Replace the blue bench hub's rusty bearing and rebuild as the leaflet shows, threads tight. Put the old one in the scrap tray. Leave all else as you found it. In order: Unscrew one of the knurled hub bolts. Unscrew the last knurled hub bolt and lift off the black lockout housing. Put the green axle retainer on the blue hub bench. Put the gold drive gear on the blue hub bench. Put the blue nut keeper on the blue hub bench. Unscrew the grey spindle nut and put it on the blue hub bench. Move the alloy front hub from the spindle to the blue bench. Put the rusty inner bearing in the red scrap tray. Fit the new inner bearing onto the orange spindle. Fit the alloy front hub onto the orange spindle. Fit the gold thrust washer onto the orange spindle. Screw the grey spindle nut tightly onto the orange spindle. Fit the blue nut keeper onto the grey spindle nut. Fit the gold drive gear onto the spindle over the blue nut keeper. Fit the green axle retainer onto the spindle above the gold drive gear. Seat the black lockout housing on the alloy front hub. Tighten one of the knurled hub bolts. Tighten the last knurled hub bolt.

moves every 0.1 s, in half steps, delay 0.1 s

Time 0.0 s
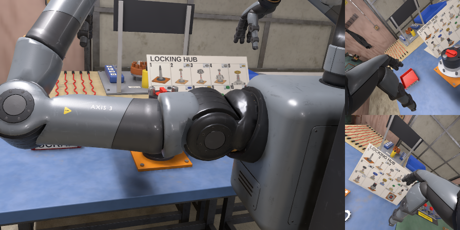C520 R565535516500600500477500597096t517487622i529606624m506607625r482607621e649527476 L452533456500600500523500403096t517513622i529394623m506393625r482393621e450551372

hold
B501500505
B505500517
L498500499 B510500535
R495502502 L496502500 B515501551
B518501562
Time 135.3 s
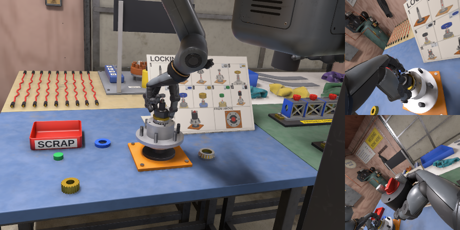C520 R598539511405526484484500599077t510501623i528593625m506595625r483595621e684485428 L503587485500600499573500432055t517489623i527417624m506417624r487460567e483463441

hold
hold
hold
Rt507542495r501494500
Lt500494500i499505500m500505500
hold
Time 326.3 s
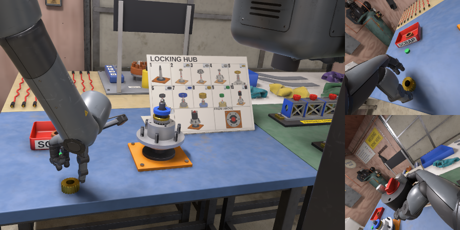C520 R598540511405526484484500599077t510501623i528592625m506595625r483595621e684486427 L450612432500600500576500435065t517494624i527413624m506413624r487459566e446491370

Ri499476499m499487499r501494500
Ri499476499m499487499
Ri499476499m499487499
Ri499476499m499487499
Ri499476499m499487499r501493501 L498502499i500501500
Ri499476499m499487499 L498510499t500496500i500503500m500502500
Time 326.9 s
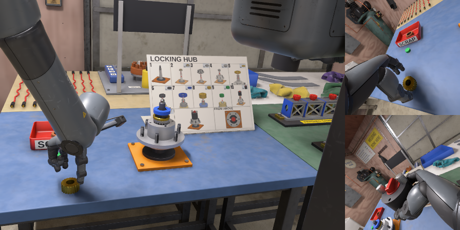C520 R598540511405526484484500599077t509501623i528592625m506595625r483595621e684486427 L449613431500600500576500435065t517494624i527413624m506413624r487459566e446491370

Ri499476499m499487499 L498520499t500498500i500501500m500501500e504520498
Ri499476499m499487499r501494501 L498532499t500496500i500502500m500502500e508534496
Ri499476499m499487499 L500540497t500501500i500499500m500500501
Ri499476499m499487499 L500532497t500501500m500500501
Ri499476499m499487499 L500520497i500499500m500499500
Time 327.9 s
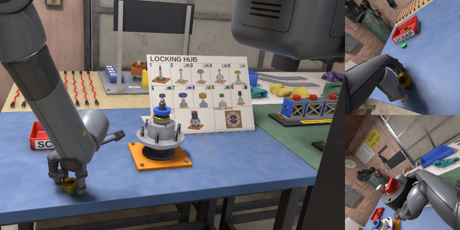C520 R598540511405526484484500599077t509501623i528592625m506595625r483596621e684486427 L449622432500600500576500435062t517493624i527414624m506414624r487459566e448499370

Ri499476499m499487499 Lt500495500i499506500m500505500
Ri499476499m499487499
Ri499476499m499487499r501493501 Lt500496500i500505500m500505500
Ri499476499m499487499 Lt500496500i500505500m500505500
Ri499476499m499487499 Lt500496500i500505500m500505500
Ri499476499m499487499r501494501 Lt500496500i500505500m500505500
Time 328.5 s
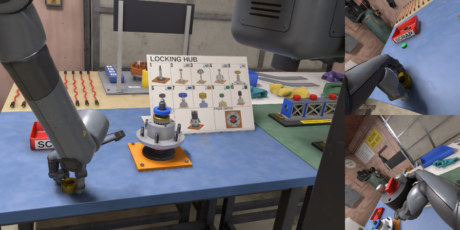C520 R598540511405526484484500599077t509501623i528592625m506595625r483595621e684486427 L449622432500600500576500435049t517487624i526421624m506421624r487459566e448499370

Ri499476499m499487499 Lt500496500i500505500m500504500
Ri499476499m499487499 Lt500496500i500505500m500504500
Ri499476499m499487499r501495500 Lt500496500i500499500m500504500
Ri499476499m499487499 Lt500501500i500499500m500504500
Rt509542496i499476499m499487499 Lt500496500i500502500m500501500
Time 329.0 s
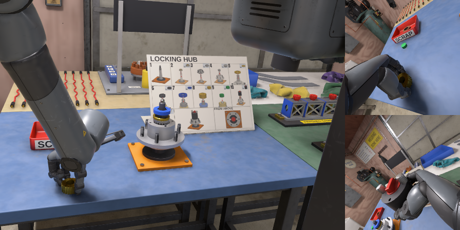C520 R598540511405526484484500599077t509501623i528593625m506595625r483596621e684486427 L449622432500600500576500435040t517483624i526426625m506427624r487459566e448499370

Ri499476499m499487499r501494500 Lt500489498i499506499m500504499r500500498
Ri499476499m499487499 Lt501486498i499507499r500500497
Ri499476499m499487499 L500498497t501489498i500505499
Ri499476499m499487499r501493501 L500490497t501488498i500506499m500505498r500500497
Ri499476499m499487499 L498478499r500500497
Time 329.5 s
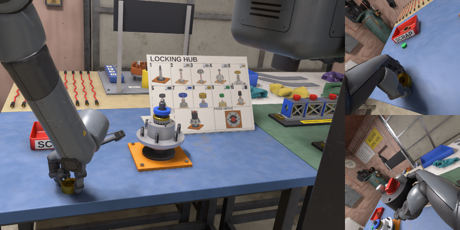C520 R598540511405526484484500599077t510501623i528593625m506595625r483595621e684486427 L449622431500600500576500435038t517482624i526427625m506427625r487459564e448499370

Ri499476499m499487499 L500458500
Ri499476499m499487499r501494500 L500442500t501488498r500500497
Ri499476499m499487499 L506432505t501486498i499507499m500506499e490450487
Ri499476499m499487499 L515432510t501484497i499508499m500507498r500499497e492452491
Ri499476499m499487499 L526438522m500508498e496468499
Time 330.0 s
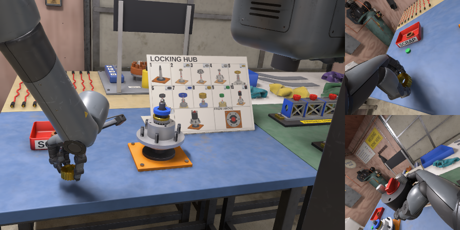C520 R598540511405526484484500599077t510501623i528593625m506595625r483595621e684486427 L449610432500600500576500435038t517482624i526427625m506427624r487459560e446490367

Ri499476499m499487499r501493501 L539446535t502482496i499510498m500510497r500499498e495476509
Ri499476499m499487499 L553450549r500499498e497494529
Ri499476499m499487499 L562454560e497500544
Ri499476499m499487499r501494500 L567456564e499508551
Ri499476499m499487499 L568454565e501508555
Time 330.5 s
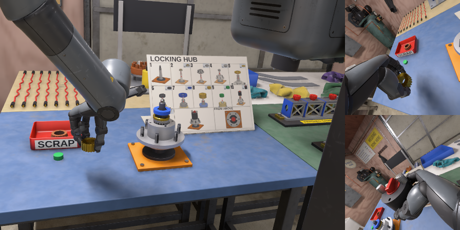C520 R598540511405526484484500599077t510501623i528592625m506595625r483595621e684486427 L461595443500600500576500435037t517481623i526427625m506427624r486458557e445485372

Ri499476499m499487499 L569454563e502508559
Ri499476499m499487499 L569454563e506508565
Ri499476499m499487499r501493501 L568456562e509506567
Ri499476499m499487499 L567456564e513506571
Ri499476500m499487500 L568456565e518506572
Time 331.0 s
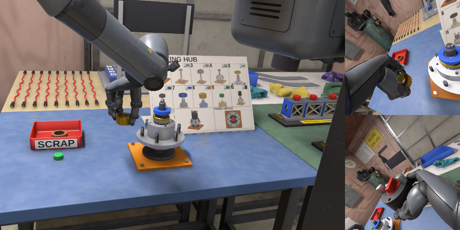C520 R598540511405526484484500599077t510501623i528592625m506595625r483595621e684486427 L480583461500600500576500435037t517481623i526427625m506427624r486458556e446488389

Ri499476499m499487499r501494500 L568454562e522502573
Ri499476499m499487499 L565456560e524504567
Ri499476499m499487499 L560460556e527506562
Ri499476499m499487499 L551470545e526502553
Ri499476499m499487499r501493501 L537482534e522500542
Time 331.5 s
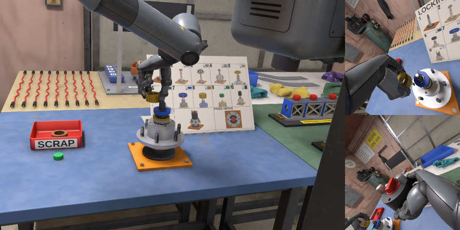C520 R598540512405526484484500599077t510501623i528593625m506595625r483595621e684486427 L498572479500600500576500435037t517481623i526427625m506427624r486458556e452489408

Ri499476499m499487499 L520500517
Ri499476499m499487499 L506510505
Ri499476499m499487499r501494501 L501508498
Ri499476499m499487499
Ri499476499m499487499
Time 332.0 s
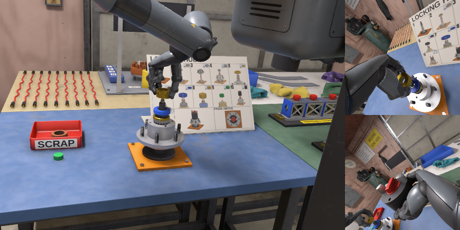C520 R598540512405526484484500599077t510501623i528593625m506595625r483595621e684486427 L503572484500600500576500435037t517481623i526427625m506427624r486458556e456491414

Ri499476499m499487499r501495500
Ri499476499m499487499 L498500499
Ri499476499m499487499 L497504500
Ri499476499m499487499r501494500 L499510502
Ri499476499m499487499 L499520502
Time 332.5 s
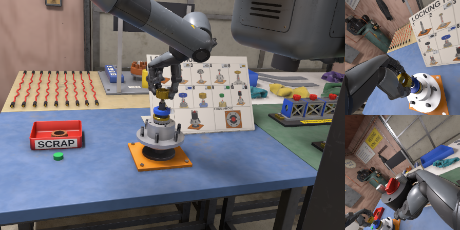C520 R598540511405526484484500599077t510501623i528593625m506595625r483595621e684486427 L503572484500600500576500435037t517481623i526427625m506427624r486458556e456491414

Ri499476500m499487500 L498528499
Ri499476500m499487500 L500526497
Ri499476499m499487499r501493501 L500520497
Ri499476499m499486499 L500514497
Ri499476499m499486499 L500512497
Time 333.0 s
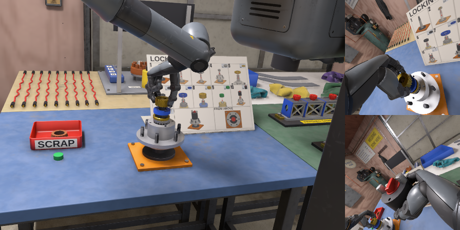C520 R598540512405526484484500599077t510501623i528593625m506595625r483595621e684486427 L503579485500600500576500435037t517481623i526427625m506427624r486458556e458495415

Ri499476499m499487499r501494500 L500510497
Ri499476499m499487499 L500508497e502498504
Ri499476499m499487499
Ri499476499m499487499
Ri499476499m499487499
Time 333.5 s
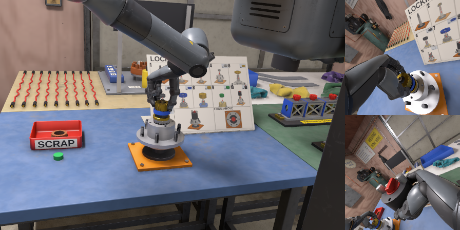C520 R598540511405526484484500599077t510501623i528593625m506595625r483595621e684486427 L503582485500600500576500435037t517481623i526427625m506428624r486458556e458496415

Ri499476499m499487499r501493501
Ri499476499m499487499 L500500497t502487498i499507499m500506498
Ri499476499m499487499 Lt500496500i500502500m500502500
Ri499476499m499487499r501494500 L500496497t500501500i500499500m500499500
Ri499476499m499487499 L501490496t500501500i500499500m500499500
Ri499476499m499487499 L500480497t500502500i500498500m500498500
Ri499476499m499487499 L500464497t500502500i500498500m500498500
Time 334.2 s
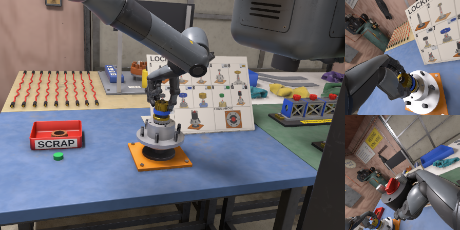C520 R598540511405526484484500599077t510501623i528592625m506595625r483595621e684486427 L503581485500600500576500435041t517483624i526426625m506426625r486458556e458496415

Ri499476499m499487499r501493501 L498452496t500506500i501493500m500493500r500501502
Ri499476499m499487499 L490456494t500507500i501491500m500491500r500501505
Ri499476499m499487499 L475470492500498500500m500493500r500502508e486476486
Ri499476499m499487499r501494500 L455502488500494500500t500503500e484488476
Ri499476499m499487499 L436530486500490500500i500499500r500501505e481500466
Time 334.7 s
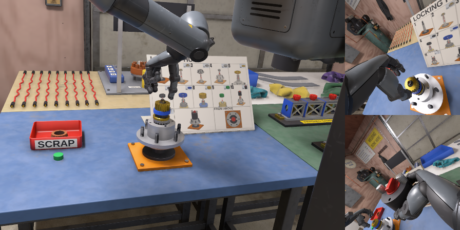C520 R598540511405526484484500599077t510501623i528592625m506595625r483595621e684486427 L501571484500600500576500436056t517490624i527417625m506417625r487459561e455490412

Ri499476499m499487499 L420548483500490500500r500500503e482508462
Ri499476499m499487499 L415552481500490500500e484506463
Ri499476499m499487499r501493501 L413552479500488500500e485508462
Ri499476499m499487499 L413552479503488500500e488510464
Ri499476499m499487499 L413552479502488501500e492510469
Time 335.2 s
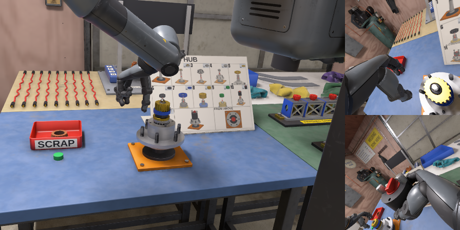C520 R598540511405526484484500599077t510501623i528592625m506595625r483595621e684486427 L480583480500600500582500443058t517491624i527416625m506416625r487460566e450492403

Ri499476499m499487499r501494500 L413552479500488500500e495512475
Ri499477499m499487499 L413550479500488500500e497514476
Ri499477499m499487499 L415550480502488501500e498516480
Rt508542495i499476499m499487499 L415552480502488501500e502520486
Ri499476499m499487499r501493501 L415552480500488500500e503520490
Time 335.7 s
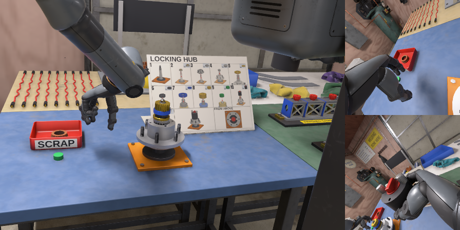C520 R598540511405526484484500599077t510501623i528593625m506595625r483595621e684486427 L456598475500600500588500453058t517491624i527416625m506416625r487460566e449495396

Rt508542496i499476500m499487499 L417550480500488500500e505520491
Ri499476500m499487499 L422546481502490501500e507524495
Ri499476500m499487499r501494501 L435538484502492501500e507522498
Ri499476499m499487499 L449530486500494500500e507518501
Ri499476499m499487499 L464520490500494500500e506512502
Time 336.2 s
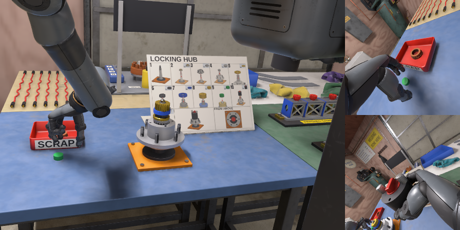C520 R598540511405526484484500599077t509501623i528593625m506595625r483595621e684486427 L434611471500600500593500462058t517491624i527416625m506416625r487460566e451501395

Ri499476499m499487499r501494500 L480512493
Ri499476499m499487499 L493504496
Ri499476499m499487499
Ri499476499m499487499
Ri499476499m499487499
Ri499476499m499487499 L498502499t500497500i500503500m500503500
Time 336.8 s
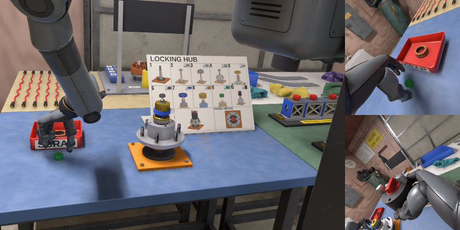C520 R598540511405526484484500599077t509501623i528592625m506595625r483595621e684486427 L429614469500600500593500464058t517491624i527416625m506416625r487460566e452503395

Ri499476499m499487499 L498508499t500495500i500504500m500505500
Ri499477499m499487499 L500516497i500504500m500505500
Ri499477499m499487499 L497526497t500496500i500505500m500504500
Ri499476499m499487499 L498534499t500499500i500501500m500501500
Ri499476500m499487499 L500528497t500495499i500503499m500503499
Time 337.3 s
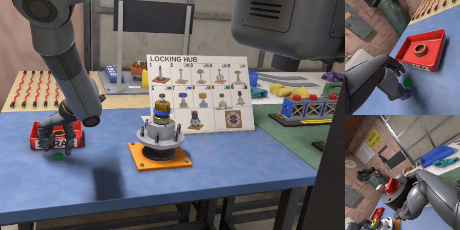C520 R598540511405526484484500599077t509501623i528593625m506595625r483595621e684486427 L429618470500600500593500464049t517486624i527420625m506421625r487460566e453506396

Ri499476500m499487499 L501516498t500498500i500501500m500501500
Ri499476500m499487499 Lt500496500i500503500m500503500
Ri499476499m499487499 Lt500500501i500501500m500500501
Ri499476499m499487499
Ri499476499m499487499 L498500499t500501500i500499500m500499500
